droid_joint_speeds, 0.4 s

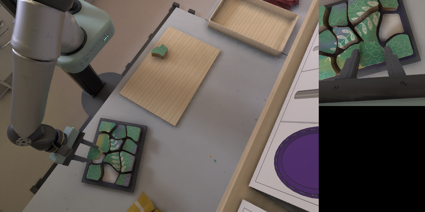R joints 8 47 -55 120 90 62 49, 424 -323 96, 52 10 -85, 19 -98 0, 41. Torso joints 528. Camera 673 -229 758, -20 26 -94, 85 53 -3

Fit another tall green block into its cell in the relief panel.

[0.11, 0.09, 0.06, -0.07, 0.03, 0.04, -0.06, 0.73, 0.000]
